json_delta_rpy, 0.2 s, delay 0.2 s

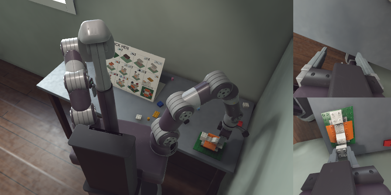R 240 -478 120, 0 1 -100, 97 -25 0, 30. L 393 359 100, 0 0 -100, 0 -100 0, 94. Base. Camera -538 -251 1252, 64 15 -75, 24 -97 0

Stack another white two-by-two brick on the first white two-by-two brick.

{"right": {"position": {"x": -0.1, "y": 0.4, "z": 0.2}, "grip": 0.00}}
